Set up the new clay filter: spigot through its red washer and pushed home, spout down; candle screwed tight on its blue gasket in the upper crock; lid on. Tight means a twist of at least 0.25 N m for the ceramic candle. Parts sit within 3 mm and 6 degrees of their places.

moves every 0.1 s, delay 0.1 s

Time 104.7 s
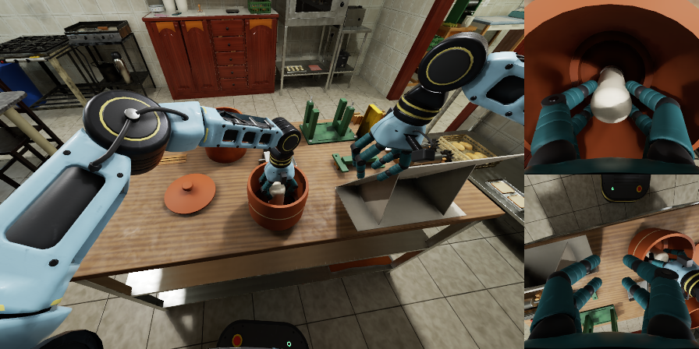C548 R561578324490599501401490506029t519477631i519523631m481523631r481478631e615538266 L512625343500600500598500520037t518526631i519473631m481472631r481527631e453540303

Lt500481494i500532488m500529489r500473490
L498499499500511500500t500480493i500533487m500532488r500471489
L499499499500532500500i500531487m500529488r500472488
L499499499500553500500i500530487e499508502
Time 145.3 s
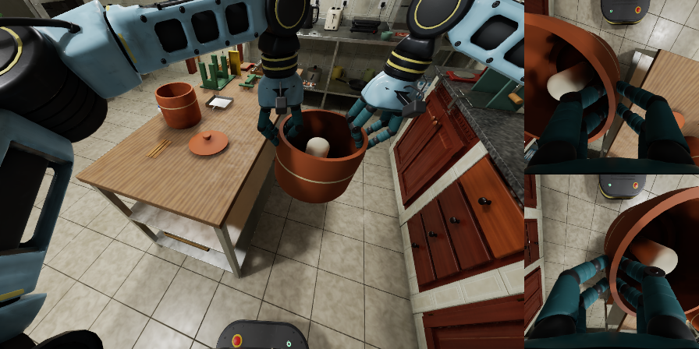C548 R554565335490599500401490505001t518491631i519508631m481508631r481491630e605531275 L510565337510600499401510506001t518511630i519494630m481494630r481512630e439522297

B498521492
B498524491
Lt500477487i500536470m500536470 B498527490
B498531489
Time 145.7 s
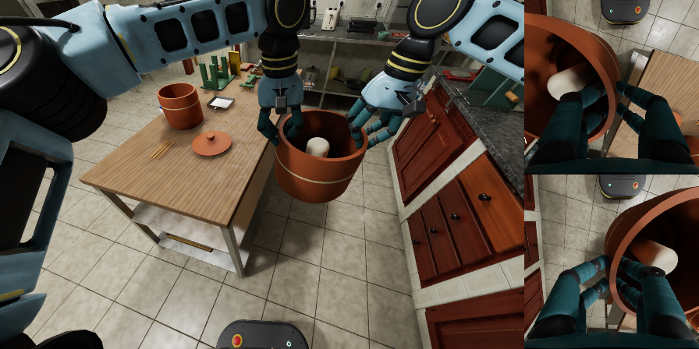C548 R555565335490599500401490505001t518491631i519508631m481508631r481491630e606531276 L510565337510600499401510506001t518511630i519494630m481494630r481512630e440522298

B498535487
B498538486
B497541485
B497544484
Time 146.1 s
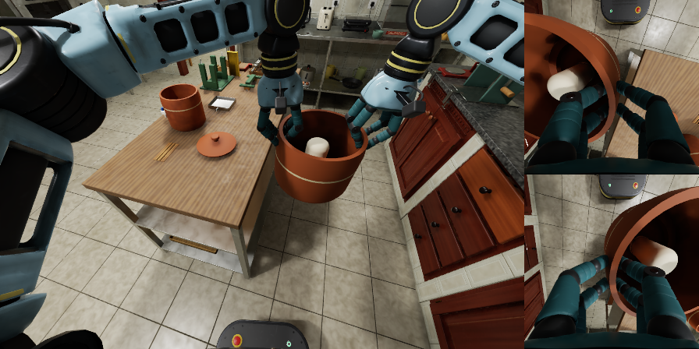C548 R554565335490599500401490505001t518491631i519508631m481508631r481491630e606531276 L510565337510600499401510506001t519511630i519494630m481494630r481512630e441522297

B497547483
B497550482
B497553481
B497556480
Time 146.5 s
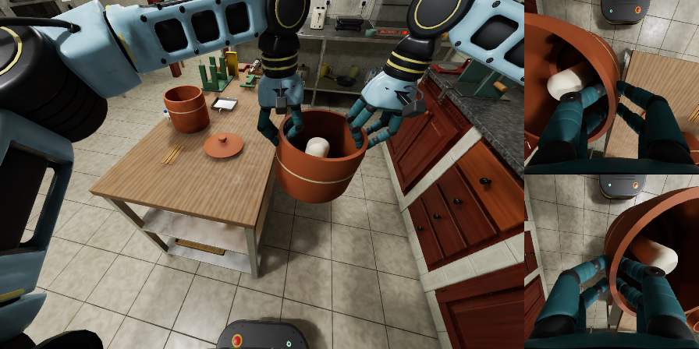C548 R555565335490599500401490505001t518491631i519508631m481508631r481491630e607531276 L510565337510600499401510506001t519511630i519494630m481494630r481512630e441522298

B496559479
B496561478
B496563477
B496565476
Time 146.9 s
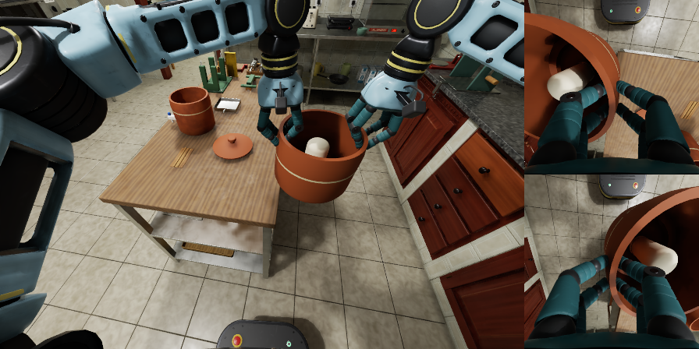C548 R555565335490600500401490505001t518491631i519508631m481508631r481491630e608531276 L510565337510600499401510506001t519511630i519494630m481494630r481512630e442522297

B496567475
B497569475
B496571475
B496572474
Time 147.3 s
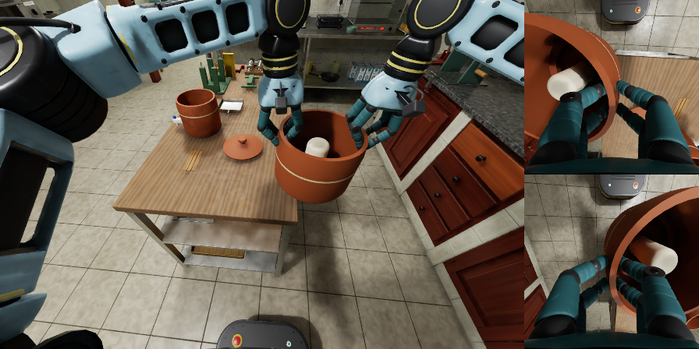C548 R555565335490599500401490505001t518491631i519508631m481508631r481491630e608531277 L510565337510600499401510506001t519511630i519494630m481494630r481512630e442522298

B496574473
B496575473
B496576472
B496577472
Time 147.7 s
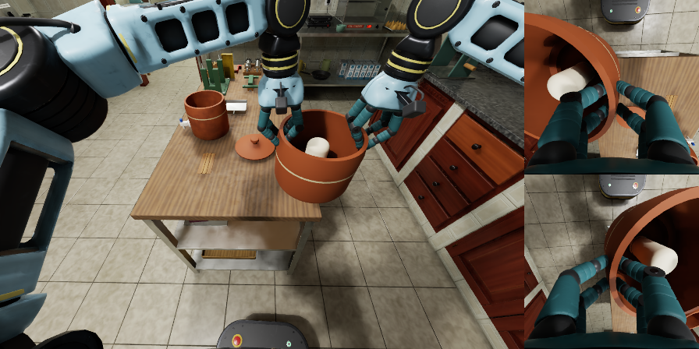C548 R555565335490599500401490505001t518491631i519508631m481508631r481491630e608531277 L511565337510600499401510506001t519511630i519494630m481494630r481512630e443522298

B496578472
B496578472
B496578471
B496578471
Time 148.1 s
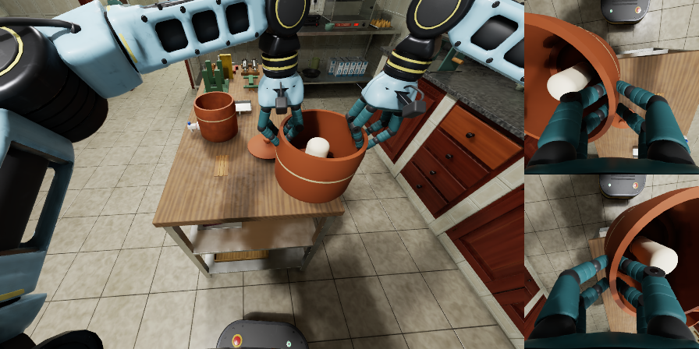C548 R555565335490600500401490505001t518491631i519508631m481508631r481491630e608531277 L511565337510600499401510506001t519511630i519494630m481494630r481512630e443522297

B496578472
B496578472
Rm501462468r501535474 B495578472
B495578472
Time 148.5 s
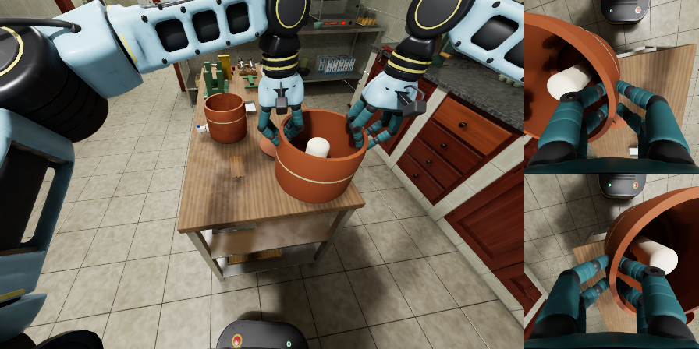C548 R555565335490599500401490505001t518491631i519508631m481508631r481491630e608531277 L511565337510600499401510506001t519511630i519494630m481494630r481512630e443522297

B496577472
B497575472
Lt500477488 B496574473
B496573473
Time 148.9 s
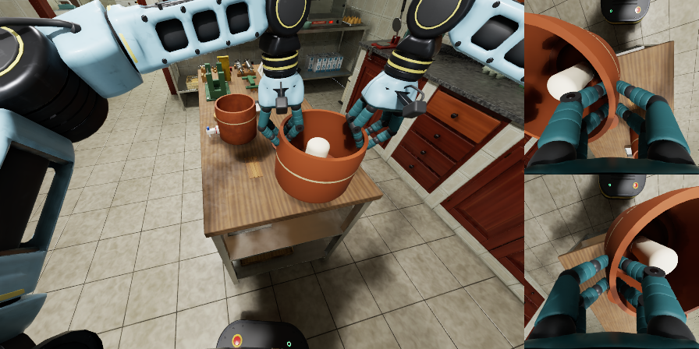C548 R555565335490600500401490505001t518491631i519508631m481508631r481491630e609531277 L511565337510600499401510506001t519511630i519494630m481494630r481512630e443522298

B496572474
B496571474
Rt500524488i501462469 B496569475
B496567476
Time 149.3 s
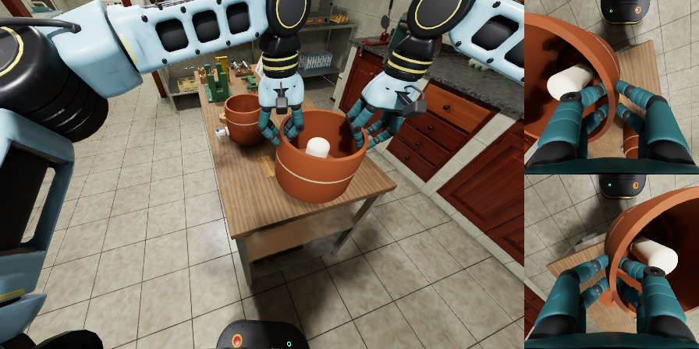C548 R555565335490599500401490505001t518491631i519508631m481508631r481491630e608531277 L511565337510600499401510506001t519511630i519494630m481494630r481512630e443522297

B496564477
B496562477
B497560478
B497558479
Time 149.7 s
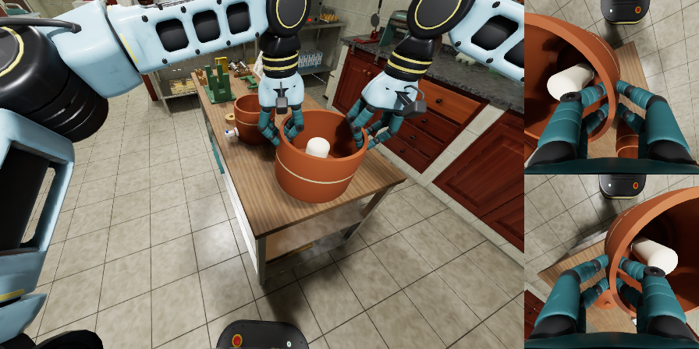C548 R555565335490600500401490505001t519491631i519508631m481508631r481491630e608531276 L511565337510600499401510506001t519511630i519494630m481494630r481512630e443522297

B497555480
B497553481
B497550482
B497547483
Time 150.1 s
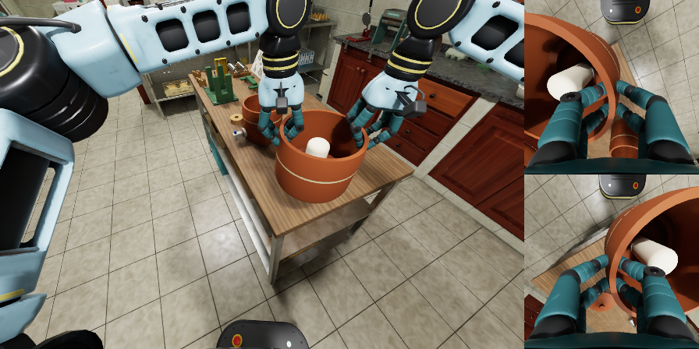C548 R555565335490600500401490505001t519491631i519508631m481508631r481491630e608531276 L511565337510600499401510506001t519511630i519494630m481494630r481512630e442522298

B497543484
B497540485
B497537486
B498534488
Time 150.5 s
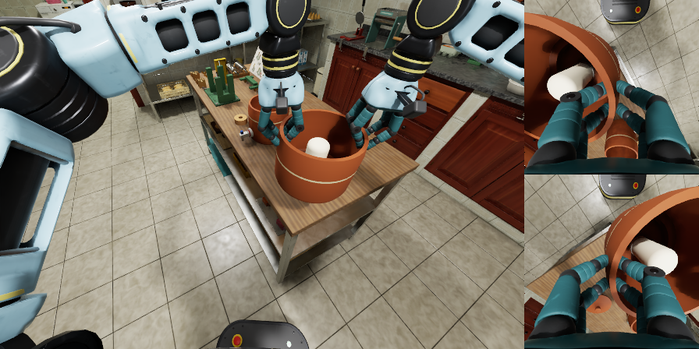C548 R555565335490600500401490505001t519491631i519508631m481508631r481491630e607531276 L511565337510600499401510506001t519511630i519494630m481494630r481512630e442522298

B498530489
B498527490
B498523491
B499520493
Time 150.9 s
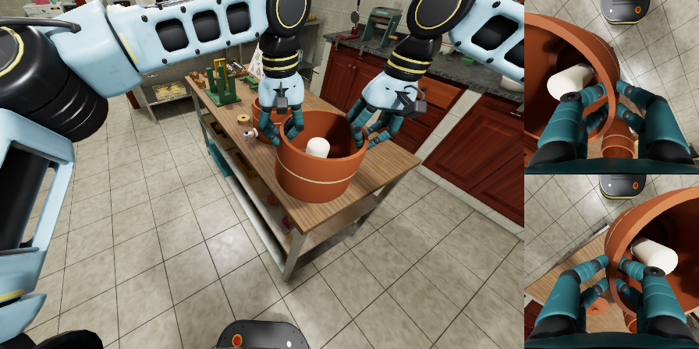C548 R555565335490600500401490505001t519491631i519508631m481508631r481491630e606531276 L511565337510600499401510506001t519511630i519494630m481494630r481512630e441522298

B499516494
B499513496
B499509497
hold
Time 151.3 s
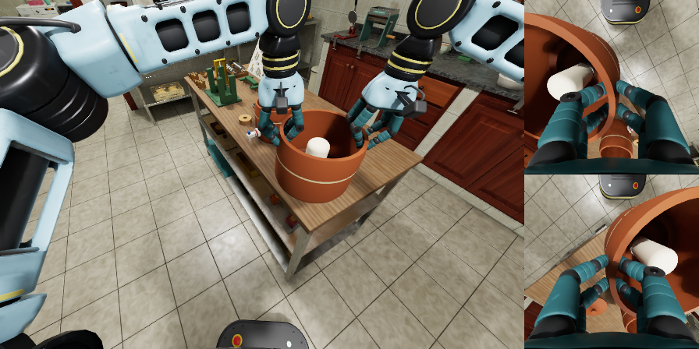C548 R555565335490600500401490505001t519491631i519508631m481508631r481491630e606531275 L511565337510600499401510506001t519511630i519494630m481494630r481512630e440522298

hold
hold
hold
hold
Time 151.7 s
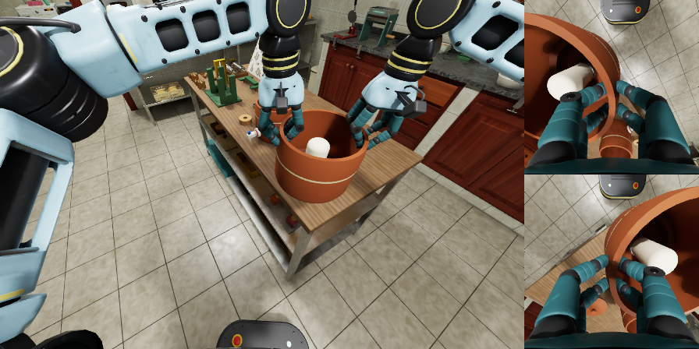C548 R555565335490599500401490505001t519491631i519508631m481508631r481491630e605531275 L511565337510600499401510506001t519511630i519494630m481494630r481512630e439522298

hold
L497495497
R499495497500500500500 B501502498
B504506494
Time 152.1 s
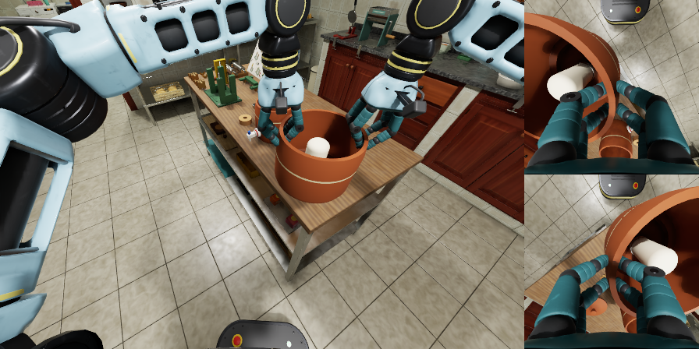C548 R555565335490600500401490505001t519491631i519508631m481508631r481491630e605531275 L511565337510600499401510506001t519511630i519494630m481494630r481512630e440522298

L498496498500500500500 B507512490
B510517485
Ri501462468m501462468r501535475 L495496499 B514523480
B517528476
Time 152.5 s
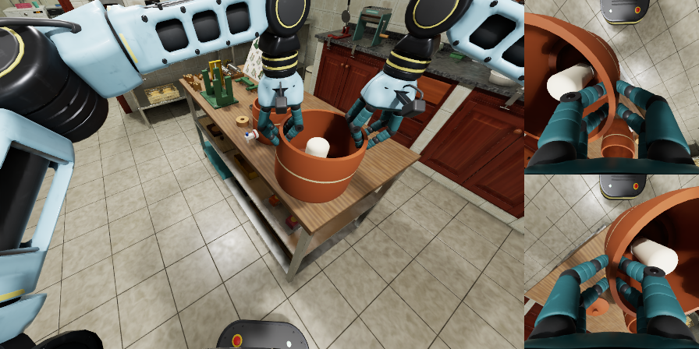C548 R554565335490600500401490505001t519491631i519508631m481508631r481491630e604531276 L510565337509600499401509506001t519511630i519494630m481494630r481512630e440522297

B520532472
B523536467
Lt499478489i500536469 B526541463
B529545460
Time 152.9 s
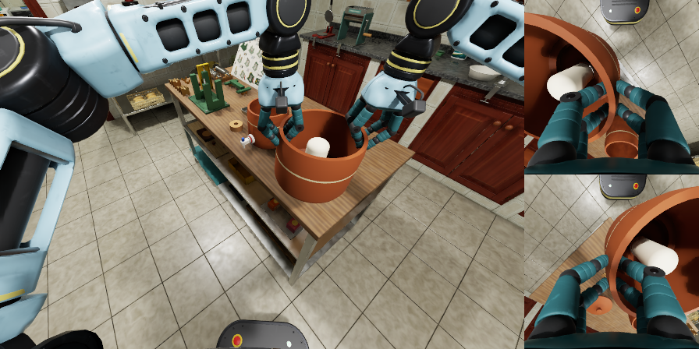C548 R555565335490600500401490505001t519491631i519508631m481508631r481491630e606531276 L511565337509600499401509506001t519511630i519494630m481494630r481512630e441522296

B531548457
B533552454
B536555451
B538557448
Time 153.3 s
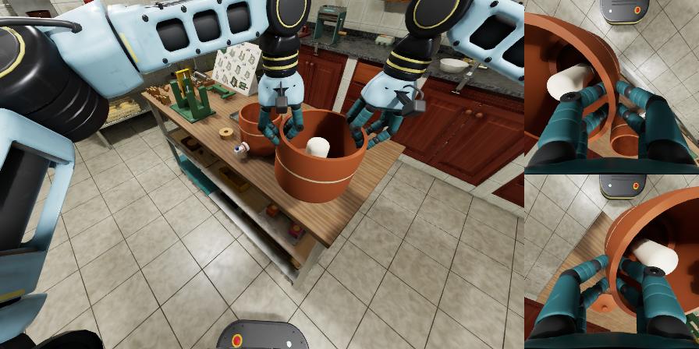C548 R555565335490600500401490505001t519491631i519508631m481508631r481491630e606531276 L510565337509600499401509506001t518511630i519494630m481494630r481512630e441522295

B539559446
B540561445
B541562444
B541562443
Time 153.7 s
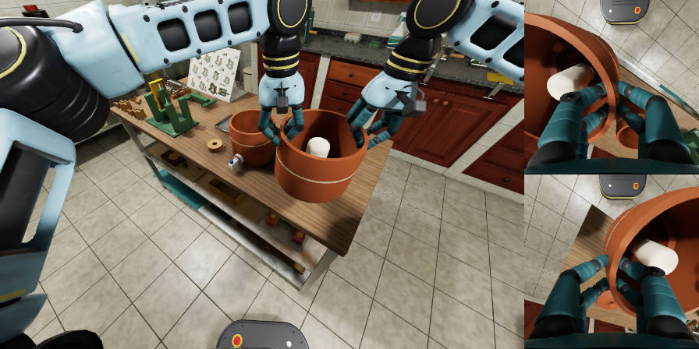C548 R555565335490600500401490505001t519491631i519508631m481508631r481491630e607531276 L511565337509600499401509506001t518511630i519494630m481494630r481512630e442522295

B541563443
B542563443
B542562444
B541561445
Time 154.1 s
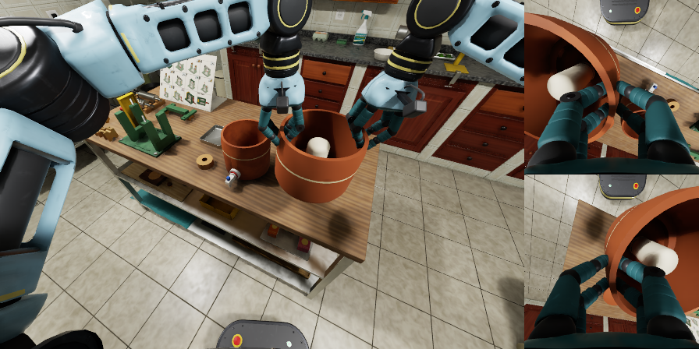C548 R555565335490600500401490505001t519491631i519508631m481508631r481491630e607531276 L511565337509600499401509506001t518511630i519494630m481494630r481512630e442522295

B539560446
B538558447
B536556449
Rt499523487i501462467m501462467r501535475 B535554452
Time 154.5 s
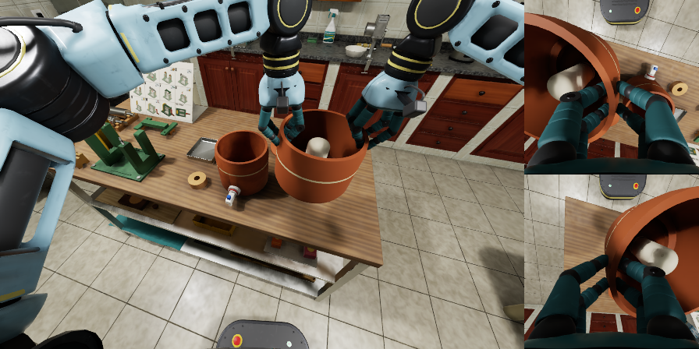C548 R555565335490600500401490505001t519491631i519508631m481508631r481491630e607531275 L511565337509600499401509506001t518511630i519494630m481494630r481512630e442522295

B533551455
B530547458
B527543461
B525539465
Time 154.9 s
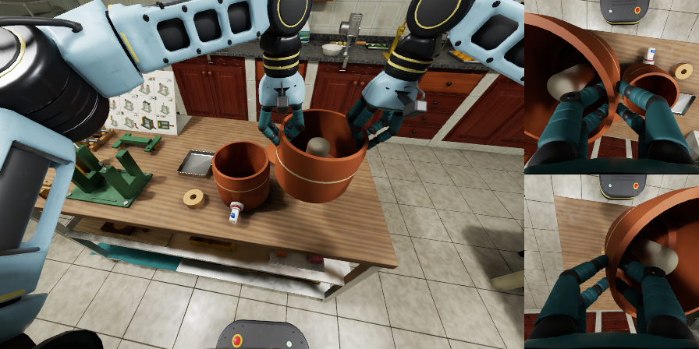C548 R555565334491600500401491505001t519491631i519508631m481508631r481491630e607531275 L511565337509600499401509506001t518511630i519494630m481494630r481512630e442522295

B522534469
B519530473
B515525478
B512520482
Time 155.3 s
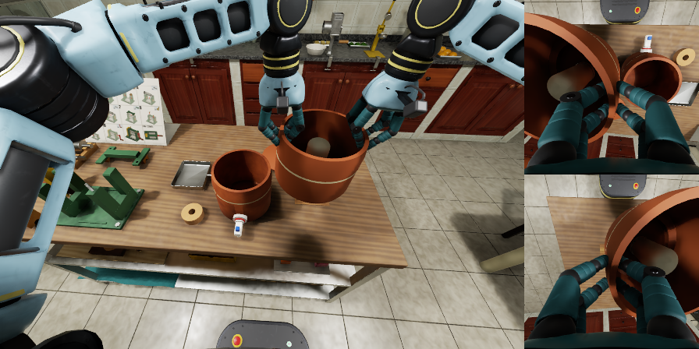C548 R555565334490600500401490505001t519491631i519508631m481508631r481491630e606531275 L511565337509600499401509506001t518511630i519494630m481494630r481512630e441521296

B509515487
B506510491
hold
hold
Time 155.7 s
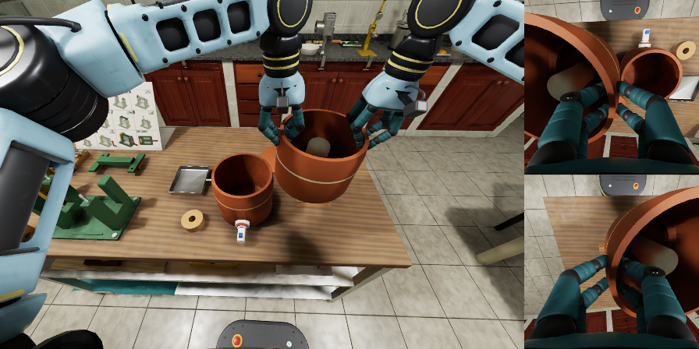C548 R555565334490600500401491505001t519491631i519508631m481508631r481491630e606531275 L511565337509600499401509506001t518511630i519494630m481494630r481512630e441521297

hold
R491495499 L490495499
R479496502 L479496502
R463497506 L463496507
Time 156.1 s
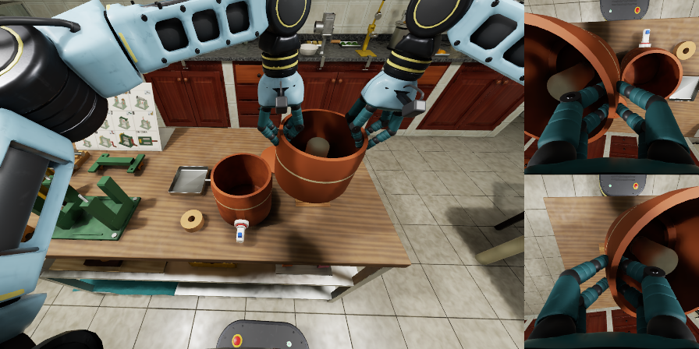C548 R554565335490600500401490505001t519491631i519508631m481508631r481491630e604531276 L509565337509600499401509506001t518511630i519494630m481494630r481512630e439522298

R452497509 L452497509
R446497510 L445496510e464504497
R444497510 L443496510e464503495
R444497509 L444496510e464504493
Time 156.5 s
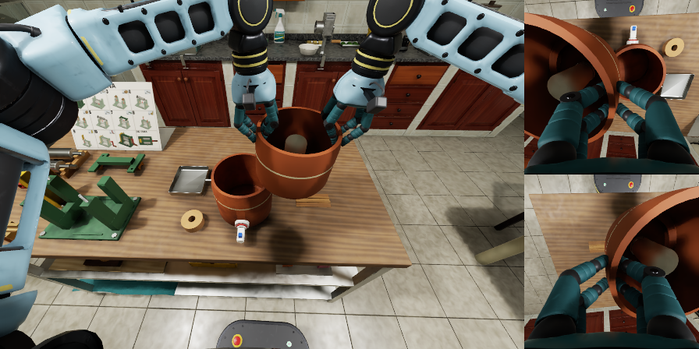C548 R540565338491600499401491505001t519491631i519508631m481508631r481491630e597530282 L496565341510600499401510506001t518511630i519494630m481494630r481512630e430523297

R444497509 L444496510e466505492
R444498510 L444497510e468506492
R444498510 L443497510e470507491
R445500510 L445499510e473507491
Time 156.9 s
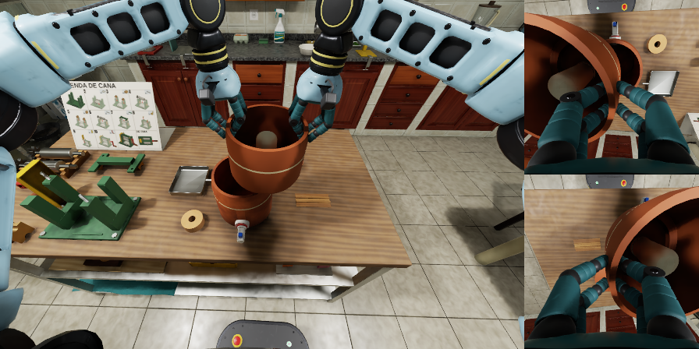C548 R523566343491600499401491505001t519491631i519508631m481508631r481491630e583528289 L478565345510600499401510506001t518511630i519494630m481494630r481512630e418524295

R450501508 L450501509e477508492
R466504505 L465503505e484507495
R482506501 L482505501e492506498
L495503498e498503500
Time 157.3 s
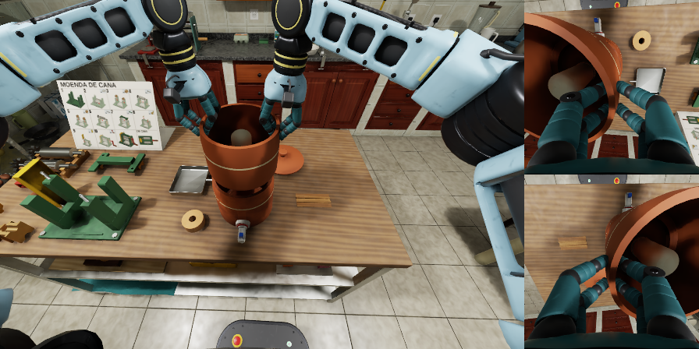C548 R508568346491600499401491505001t519491631i519508631m481507630r481491630e569528293 L464567348510599499401510506001t518511630i519494630m481494630r481512630e410526291

Le501502501
R503497497
hold
hold
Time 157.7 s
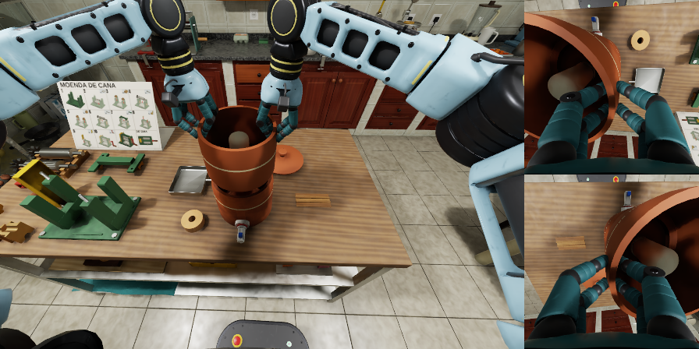C548 R507569346491600500401491505001t519491631i519508631m481507630r481491630e567529294 L463568349509600499401509506001t518511630i519494630m481494630r481512630e408527291

R500500498 L500500498
R501505498 L501505498
R502511498 L502511498
R502514498 L502513498
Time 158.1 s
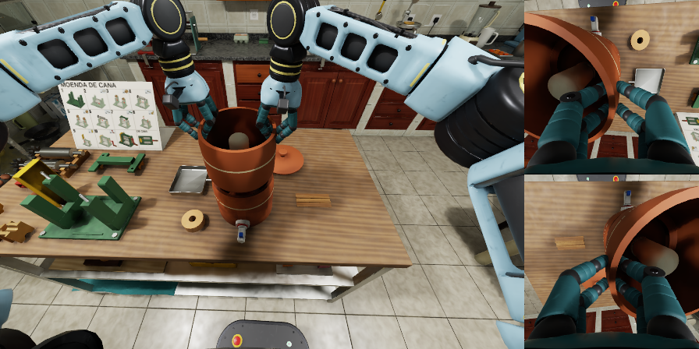C548 R507571346491600500401491505001t519491631i519508631m481507630r481491630e568529294 L463570349509600499401509506001t518511630i519494630m481494630r481512630e408528291

R502510497 L501510497
R501504497
hold
hold
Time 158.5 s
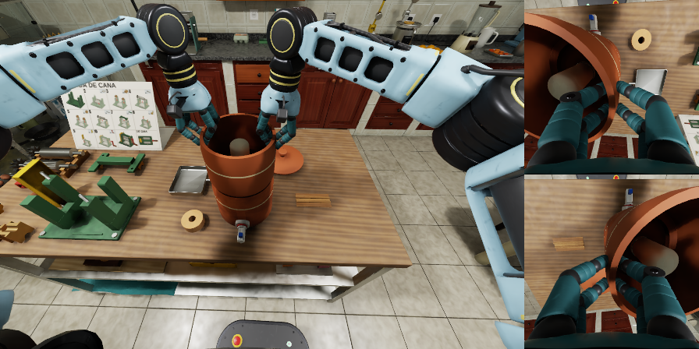C548 R507575346491600500401491505001t519491631i519508631m481507630r481491630e569531295 L463574349509600499401509506001t518511630i519494630m481494630r481512630e407530292

hold
R502498497e499499500 L501497498
R502499497e500499500 L501498498
R502500497e499500501 L501499498
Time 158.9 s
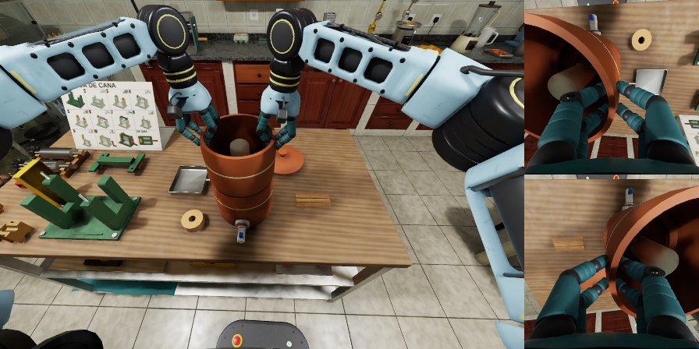C548 R507575346491600500401491505001t519491631i519508631m481507630r481491630e569531295 L463574349509600499401509506001t518511630i519494630m481494630r481512630e407530292

R501499498e498501501 L501499497
R501501498e499503501 L501500497
R502502498e499503501 L501500498
Rt499523488i501462467m501462467r501535475e500503501
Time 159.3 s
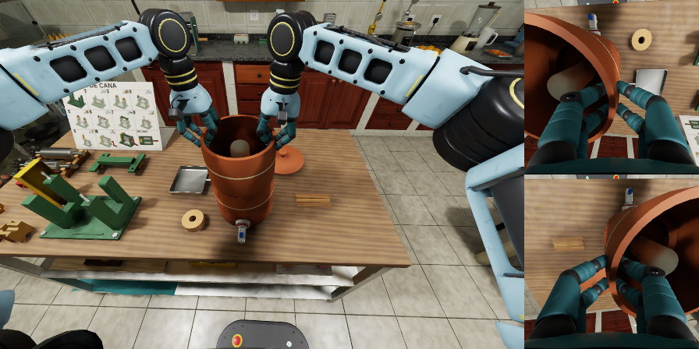C548 R507576347491600500401491505001t519491631i519508631m481508631r481491630e569531295 L463576349509600499401510506001t518511630i519494630m481494630r481512630e407530292

hold
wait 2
R502505498t499517492i501469477m501469477r501528483 L503502498t500483492i500530478m500529479r500471483
Rt500506498i500488494m500488494r500510496 Lt500494498i500511495m500511495r500489496
Rt500499500i500501500m500501500r500499500 Lt500501500i500499500m500499500r500501500
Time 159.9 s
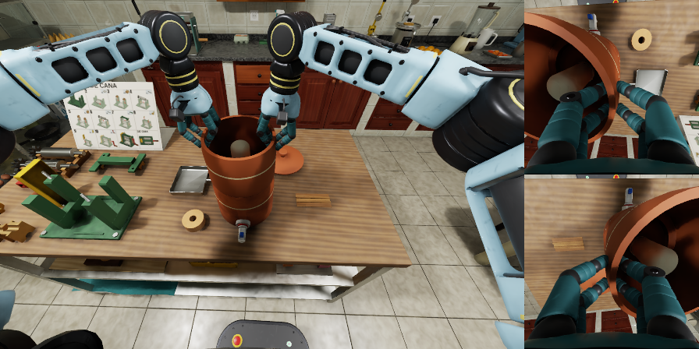C548 R507576347491600500401491505001t518491631i519508631m481508631r481491630e569532296 L463576350510600499401510506001t519511630i519494630m481494630r481512630e408531293

Rt500497500i500503500m500503500r500497500 Lt500503500i500497500m500497500r500503500
Rt500495500i500504500m500504500r500495500 Lt500504500i500495500m500495500r500504500
Rt500488500i500511500m500512500r500487500 Lt500510500i500485500m500484500r500509500
Rt500489500i500511500 Lt500511500m500486500r500509499
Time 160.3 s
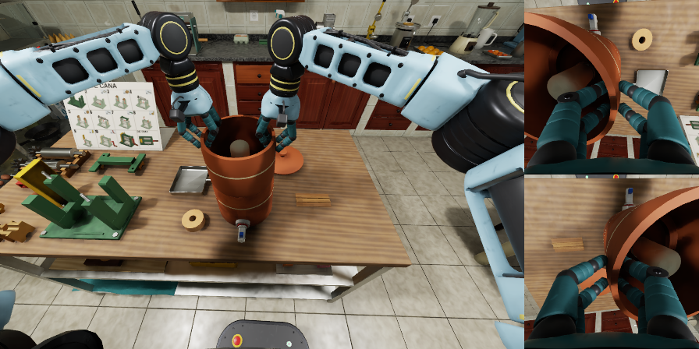C548 R507577347490600500401490505010t519487631i519513631m481512631r481487630e569532296 L463576350510600499401510506009t519516631i519491630m481491631r481517631e407531293

Rt500493500i500508500m500508500r500493501 Li500490500m500490500r500508499
Ri500503500 Lt500500501r500501500
hold
L500499499t500496500r500497500
